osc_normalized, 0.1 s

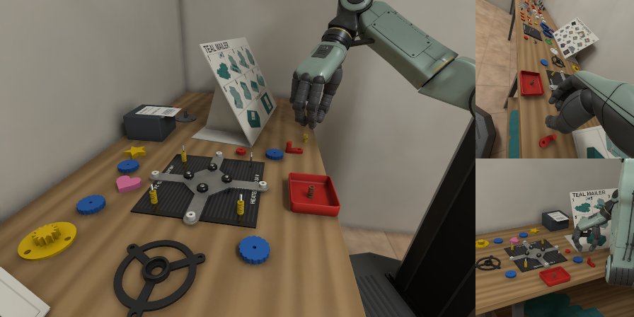R 336 -147 123, 1 1 -100, 84 55 2, 28, tips 19 33 149, 31 80 150, 8 80 150, -13 48 79. Camera 611 375 317, -16 -86 -48, -99 17 2

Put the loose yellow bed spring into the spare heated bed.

[-0.050, -0.138, 0.000, 0.008, 0.000, -0.136, 0.51, 0.000, 0.000, 0.000, 0.000, 0.000, 0.000, 0.000, 0.000, 0.000, 0.000, 0.000, 0.000]
